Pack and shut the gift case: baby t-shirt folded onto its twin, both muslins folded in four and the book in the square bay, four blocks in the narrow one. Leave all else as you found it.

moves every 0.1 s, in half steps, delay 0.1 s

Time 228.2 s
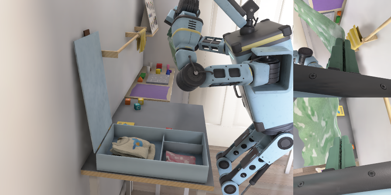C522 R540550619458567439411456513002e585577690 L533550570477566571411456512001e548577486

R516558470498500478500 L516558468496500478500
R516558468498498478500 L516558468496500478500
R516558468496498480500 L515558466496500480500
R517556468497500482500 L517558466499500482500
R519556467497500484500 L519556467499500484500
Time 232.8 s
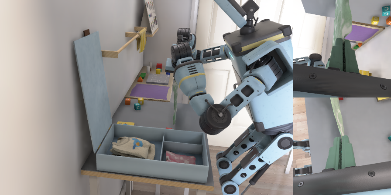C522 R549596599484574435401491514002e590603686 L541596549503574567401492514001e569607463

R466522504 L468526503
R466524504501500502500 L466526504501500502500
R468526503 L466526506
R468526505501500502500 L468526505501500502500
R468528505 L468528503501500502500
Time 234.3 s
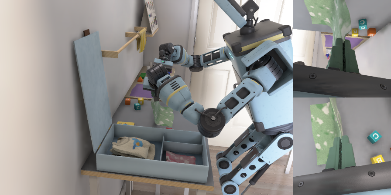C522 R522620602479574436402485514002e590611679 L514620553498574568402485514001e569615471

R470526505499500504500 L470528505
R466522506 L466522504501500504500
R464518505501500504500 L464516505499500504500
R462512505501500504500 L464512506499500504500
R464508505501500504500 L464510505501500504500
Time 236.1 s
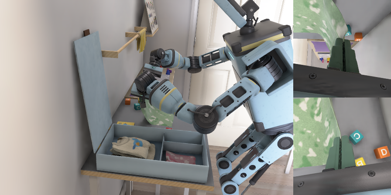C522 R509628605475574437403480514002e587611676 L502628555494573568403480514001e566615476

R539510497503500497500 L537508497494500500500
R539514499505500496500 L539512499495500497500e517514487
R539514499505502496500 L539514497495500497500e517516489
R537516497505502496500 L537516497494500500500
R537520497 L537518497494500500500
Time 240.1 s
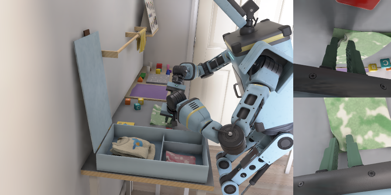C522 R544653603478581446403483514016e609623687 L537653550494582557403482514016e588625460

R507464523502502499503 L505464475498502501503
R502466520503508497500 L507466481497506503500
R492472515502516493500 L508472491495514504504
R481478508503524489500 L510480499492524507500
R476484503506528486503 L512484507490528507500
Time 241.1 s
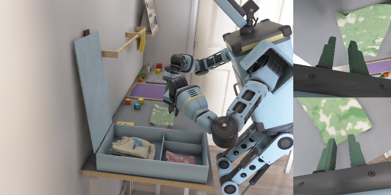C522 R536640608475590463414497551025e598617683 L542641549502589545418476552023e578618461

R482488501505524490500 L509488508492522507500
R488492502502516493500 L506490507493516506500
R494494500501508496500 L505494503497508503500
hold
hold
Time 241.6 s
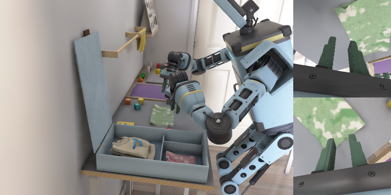C522 R533638608476592469422501563025e594616679 L544639550504592540426476563023e575616464

hold
R496500499502504499500 L501500502498504501503
R491500497503510497503 L502500506497510503500
R485500492504518493500 L505500511493516506500
R480500489505524488503e475502464 L509498516492522507500
R478500488504528486500 L510498518490526507500
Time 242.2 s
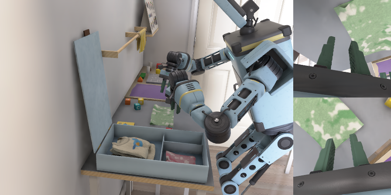C522 R531638607477594474429502570028e590616674 L545639552505593536433476570026e572616467

R475498487505530488500 L509498516488526508504
R475498487507530488500 L509498516488528510500
R478498488507530488504 L508498519490528509500
R478498488507528488500e470478469 L508498519490528507500e474484526
R477500486506528486500e467466474 L510498518490528507503e471474521
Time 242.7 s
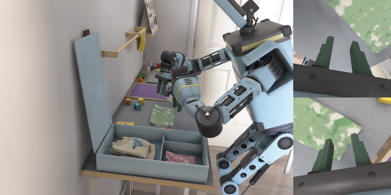C522 R525638604483597484452506587032e581613664 L547638556505597525456480587030e565613475

R477498486504530486500e468462476 L509496516488526510500e468466520
R479498485505530488503e470464476 L508498519488526510500e469466522
R480500483507528488500e471464471 L506500521490528509500e473474527
R481504477507528488500e472466462 L505502524490528507504e476476530
R483508470505530488500e476476453 L502506527490526507500e478480538
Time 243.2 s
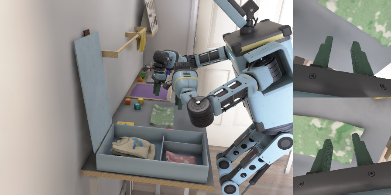C522 R518638599493600493479505598035e573603656 L549638562501599513482487598037e557605482

R487510462504530486504 L500510529490526509500e478480540
R489516457504530486500 L499516532488528510500e480484544
R490518453505528488500 L496518535490528509503
R498524457505524490500 L491524534492522507500
R505530461504520493500 L488530531493518506500
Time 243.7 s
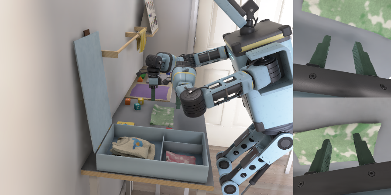C522 R515642588504600498507501600039e568600639 L549642570495600503508497600040e553602494

R511538467 L485538527497510503500
R515542475500502500500 L482542522
R514534483 L484536515
R509522489500500500500 L490522509501500502500
R505510494 L495510504
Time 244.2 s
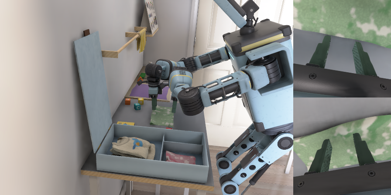C522 R518652581507600499514500599039e570604634 L544652576493600501514500599040e553604499

hold
hold
hold
R500504500 L502502499
R500506500 L502506499
R498512501 L502512499
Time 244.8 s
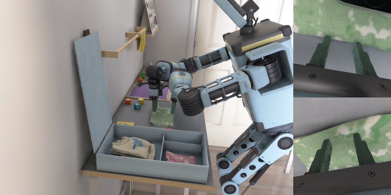C522 R519653580507600499514500599039e570604634 L544653577493600501514500599040e553605499

R498516501 L502516499
R499518502 L502518499
R497518503 L502516499
R497518503 L504516501
R498516501 L504516501
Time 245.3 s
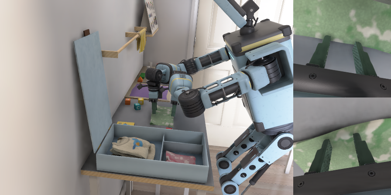C522 R518657581507600499514499599039e571606633 L545657577493600501514500599040e554607499

R498512501 L502512499
R500508500 L500508500499500498500
L500504500
hold
hold
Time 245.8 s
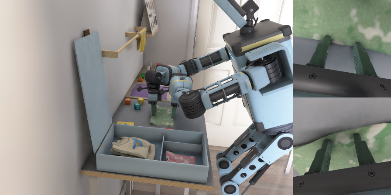C522 R518660581507600499514500599039e571606633 L545659577494600501514500599040e554608499

R500502500 L500502500
R500504500 L500504500
R500506500
R500508500 L500506500
R500508500
R500508500
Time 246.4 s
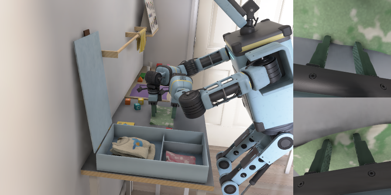C522 R518661581507600499514500599039e571607633 L545659577493600501514500599040e554608499

hold
hold
R500506500499500498494 L500506500500500500492
hold
hold
hold
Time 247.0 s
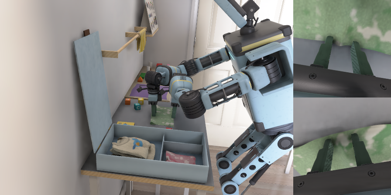C522 R518661581507600499514500599034e571607633 L545659577493600501514500599032e554608499

R500506500500500500494 L499504498500500500495
hold
L500506500
hold
R500506500500500500493 L499506498499500498493
hold
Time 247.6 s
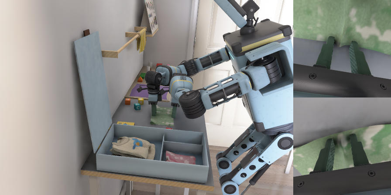C522 R518661581507600499514500599022e571607633 L545659577493600501514500599022e554608499

hold
hold
R500508500499500498494 L500506500500500500495
hold
R500506500
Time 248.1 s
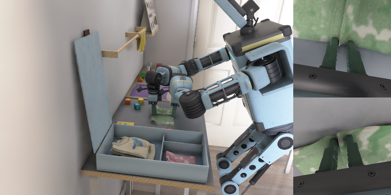C522 R518661581507600499514500599016e571607633 L545659577493600501514500599016e555608499

hold
R500506500498500501494 L499506498500500500493
hold
hold
hold
R500508500499500498495 L500506500499500498495
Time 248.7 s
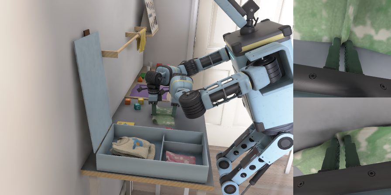C522 R518661581506600499514500599011e571607633 L545659577493600501514500599009e555608499

R500506500499500498495 L500506500499500498495
hold
hold
hold
R500508500500502500490 L500506500500500500500
hold
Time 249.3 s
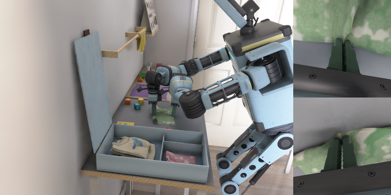C522 R518661581507600499514500599004e571607633 L545659577493600501514500599003e554608499

R501506502
hold
hold
R500508500
hold
hold
R501506502
hold
hold
hold
R500508500
hold
hold
R501506502
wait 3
R500508500
hold
hold
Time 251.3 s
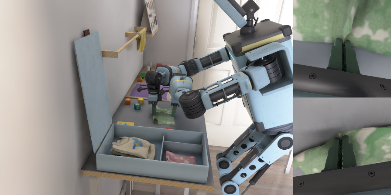C522 R518661581507600499515500599004e571607633 L545659577493600501514500599003e554608499

R501506502
hold
hold
R500508500
hold
hold
R501506502
hold
hold
hold
R500508500
hold
hold
hold
R501506502
hold
hold
hold
hold
R500508500
hold
hold
hold
R501506502
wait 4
R500502500 L500502500
R500494500 L500494500
R498486501 L500486500
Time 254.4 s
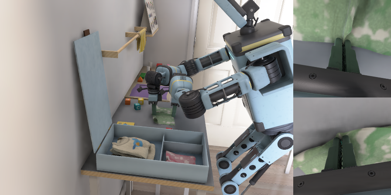C522 R518660581507600499515500599003e571607633 L545659577493600501514500599003e554608499

R499478502 L500478500
R501474502 L500476500
R498474501 L500474500
R498474501500498500500 L500474500
R500474500 L500474500
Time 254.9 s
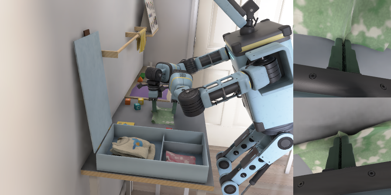C522 R518655581507600499515500599002e570605634 L545654577493600501514500599003e553605499

R500476500 L502476499
R500474500 L502476501
R498474501 L500476500
R498476501 L500476500
R500484500 L500484500
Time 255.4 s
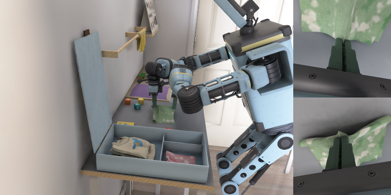C522 R518647581507600499514500599002e569601635 L545646577493600501514500599003e552601500

R500490500 L500490500
hold
hold
hold
hold
R500492500 L501492502
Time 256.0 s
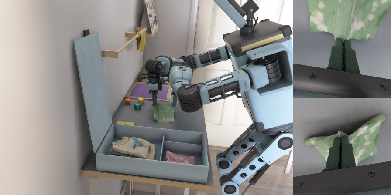C522 R518645581507600499514500599002e568600635 L545644577493600501514500599003e551601500

R500484500 L501484502
R502470499 L500470500e490474503
R504460499e490468507 L502458499e485456500
R504452501502502499500e487456512 L502450501e484444501
R507450502e488456514 L505450503e485444505
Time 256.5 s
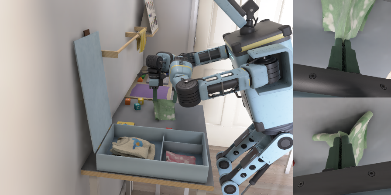C522 R518635581507600499514500599002e566594637 L545635577493600501514500599003e548592500

R512452505e489460520 L509452503e489456505
R514452506e492458521 L512452507e490454509
R517456509e495462525 L515456510e491450511
R521462515e496464530 L520460511e494462514
R527470519500504500500e499466538 L525468515499504498500
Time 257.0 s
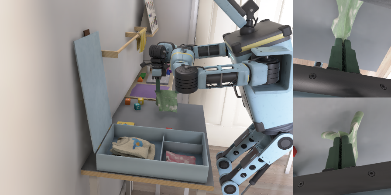C522 R522624582507600499515500599002e565585642 L549623578493600501514500599003e546581502

R530474524500508500500e503470545 L529472519500508500500
R534478530499510498500e506474548 L532478522500510500500e497472524
R537482533499510498500e509472550 L533482526500510500500e497460526
R537484533500510500500e510470549 L533482526500510500500e500470527
R535484533500508500500e512470548 L535482525500510500500e500484529
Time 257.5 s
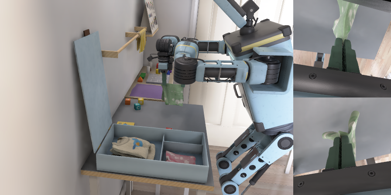C522 R531617590507600499522500597002e566577654 L557617584493600501522500598003e545573508

R535484533501508498500e513480542 L534484523500510500500
R537484533499510498500e514490542 L534484523500508500500
R536482531500510500500 L534482523502508499500
R537482533500510500500 L533482526502510499500
R535484533499510498500 L532482524499510498500
